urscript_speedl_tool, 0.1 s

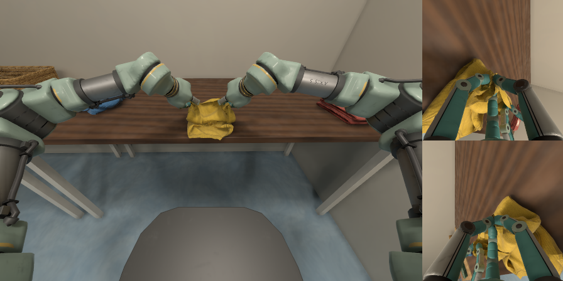R 63 245 531, -29 62 73, -13 73 -67, 1, tips 0 -3 146, 6 6 148, -12 7 144. L -77 245 530, 28 62 73, -14 -73 67, 4, tips 0 8 147, 9 -6 147, -10 -5 146. Base. Head 0 40. Camera 1132, 0 65 76, 100 0 0

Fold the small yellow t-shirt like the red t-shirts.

speedl(in_tool([0.007, -0.005, 0.016, 0.15, -0.06, -0.02]), a=5) # right
rq_move(176) # right
set_thumb([0.000, 0.000, 0.000]) # right
set_index([0.000, 0.000, 0.000]) # right
set_middle([0.000, 0.000, 0.000]) # right
speedl(in_tool([0.007, -0.003, 0.022, -0.16, 0.01, -0.04]), a=5) # left
rq_move(178) # left
set_thumb([0.000, 0.000, 0.000]) # left
set_index([0.000, 0.000, 0.000]) # left
set_middle([0.000, 0.000, 0.000]) # left
set_base([0.000, 0.000, 0.00])
set_head([0.00, 0.00])
